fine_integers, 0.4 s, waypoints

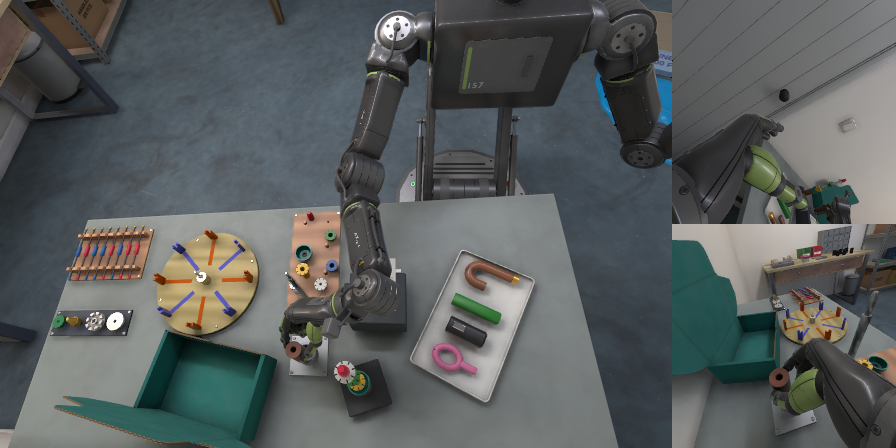R 694 -387 115, 61 -31 -73, -44 -90 1, 14, tips 15 26 125, 15 66 126, 7 45 63, -10 42 56, -22 41 51. L 380 366 286, 48 -87 8, -88 -47 12, 96, tips 15 12 123, 21 -106 124, 4 -106 125, -13 -107 122, -28 -104 102. Base. Camera 798 -166 878, -43 -20 -88, -12 98 -17
69444,-38741,11474,26933,-6247,10673,1436,1480,2613,12468,1471,6630,12578,682,4466,6262,-1043,4213,5601,-2183,4146,5123,38010,36617,28596,15184,-7822,15330,9600,1501,1197,12309,2112,-10564,12424,399,-10618,12530,-1257,-10690,12154,-2816,-10436,10223,0,0,0

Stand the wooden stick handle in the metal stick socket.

68691,-38454,10589,26920,-6280,10766,25,1588,3586,12265,1599,5686,12364,681,4418,6288,-1065,4239,5565,-2112,4062,5183,38018,36606,28598,15185,-7836,15334,9600,1501,1195,12310,2112,-10562,12425,399,-10616,12531,-1257,-10692,12153,-2816,-10435,10223,-4,-3,0
